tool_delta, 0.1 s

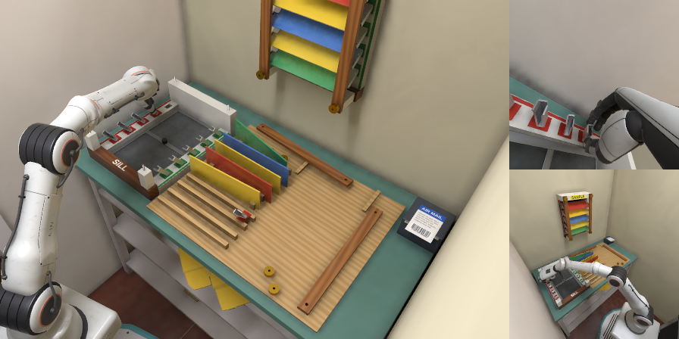R -368 952 1241, 19 93 31, -53 -17 83, 25, tips 21 43 176, 34 90 178, 9 90 178, -14 57 93, -31 56 84. Base. Camera 1034, 1 72 70, 100 -2 0

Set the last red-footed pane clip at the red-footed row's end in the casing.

R494499477t500500500i500500500m500500500r500500500l501499501 B500500500
